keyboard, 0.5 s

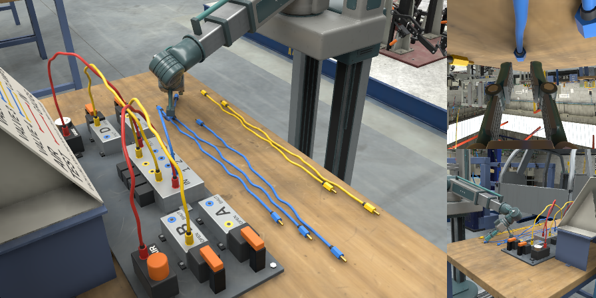R -168 597 1236, -3 65 76, -100 -1 -4, 22. Camera 633, -2 55 83, 100 3 0

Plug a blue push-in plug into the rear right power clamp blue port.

> f10 i1 x22
